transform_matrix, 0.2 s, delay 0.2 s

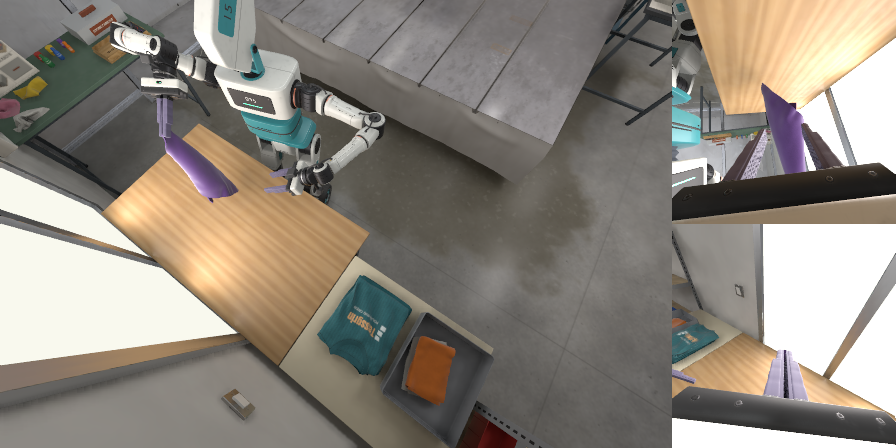R 493 -98 566, 86 18 -47, 19 -98 -3, 3. L 451 199 326, 15 -88 -46, 99 13 6, 64. Base. Camera 857 644 1241, -32 -13 -94, -31 95 -3
right matrix: 0.469 0.191 0.862 0.493 0.066 -0.981 0.181 -0.098 0.880 -0.028 -0.473 0.566; gripper: 0.003
left matrix: -0.006 0.989 0.146 0.451 0.465 0.132 -0.875 0.199 -0.885 0.063 -0.461 0.326; gripper: 0.064
base: 0.000 0.000 0.000

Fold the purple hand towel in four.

right matrix: 0.469 0.193 0.862 0.493 0.069 -0.981 0.183 -0.098 0.881 -0.027 -0.473 0.566; gripper: 0.002
base: 0.000 0.000 0.001
